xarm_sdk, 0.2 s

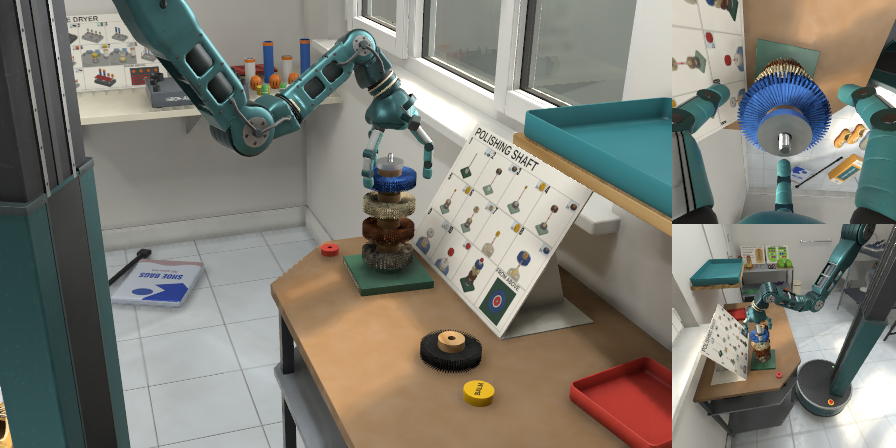R 443 314 228, 0 0 -100, -100 -5 0, 126, tips 0 -71 152, 62 36 152, -62 36 152. Base. Camera 578 -1120 749, -15 90 -40, 99 16 0
arm.set_servo_cartesian([442.9, 314.0, 228.4, 179.8, -0.2, -87.2])
arm.set_gripper_position(724)
arm.move_thumb(0.0, -71.3, 152.2)
arm.move_index(61.6, 35.6, 152.2)
arm.move_middle(-61.8, 35.7, 152.4)
base.move(0.0, 0.0, 0.0)

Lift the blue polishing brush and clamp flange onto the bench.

arm.set_servo_cartesian([443.2, 313.1, 222.3, 179.9, 0.0, -87.2])
arm.set_gripper_position(726)
arm.move_thumb(0.0, -71.8, 152.1)
arm.move_index(61.8, 36.0, 152.2)
arm.move_middle(-61.6, 35.9, 152.0)
base.move(0.1, 0.0, 0.0)
